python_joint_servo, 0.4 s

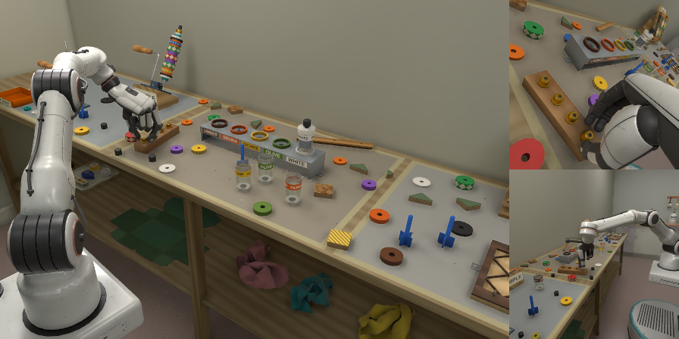R joints -53 49 54 -70 107 75, 584 470 858, 0 0 -100, 62 -78 0, 26, tips 22 43 176, 34 90 178, 9 90 178, -14 57 94, -30 56 85. Torso joints 375. Base. Camera -143 -756 1518, 63 59 -50, 69 -72 1
arm.servo_j([-0.922, 0.847, 0.941, -1.216, 1.868, 1.305])
arm.gripper.move(0.026)
arm.move_thumb(0.022, 0.043, 0.176)
arm.move_index(0.034, 0.090, 0.178)
arm.move_middle(0.009, 0.090, 0.178)
arm.move_ring(-0.014, 0.057, 0.094)
arm.move_little(-0.030, 0.056, 0.085)
torso.move(0.375)
base.move(0.000, 0.000, 0.000)

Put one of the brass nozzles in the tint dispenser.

arm.servo_j([-0.922, 0.851, 0.957, -1.205, 1.843, 1.330])
arm.gripper.move(0.027)
arm.move_thumb(0.022, 0.042, 0.177)
arm.move_index(0.033, 0.091, 0.179)
arm.move_middle(0.010, 0.091, 0.179)
arm.move_ring(-0.014, 0.056, 0.094)
